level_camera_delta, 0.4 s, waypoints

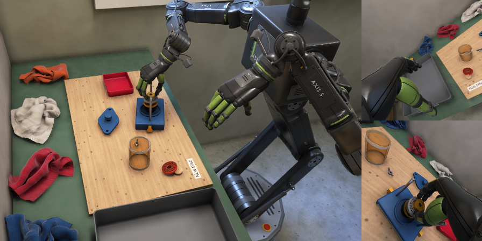R -41 794 1014, -3 100 -2, -88 -4 -47, 31, tips 15 24 125, 23 70 126, 6 70 125, -10 40 66, -21 39 60. L 170 554 642, 0 100 0, 94 0 34, 96, tips 15 12 123, 21 -106 124, 4 -106 125, -13 -107 122, -28 -104 102. Base. Camera 926, 6 67 74, 100 -9 0

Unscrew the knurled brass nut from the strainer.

R501501500500500500479t500505500i500494500m500494500r500500500l500500500 L500500500500500500500 B500500500
